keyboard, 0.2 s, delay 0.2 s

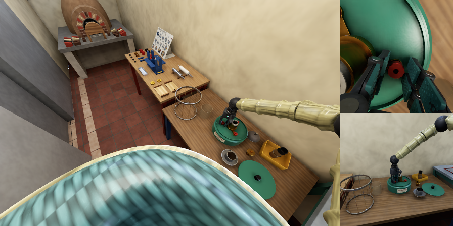R 450 806 518, 0 100 0, -87 0 49, 33. Base. Camera 1622, 0 79 61, 100 0 0

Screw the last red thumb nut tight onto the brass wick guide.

> e23 x18
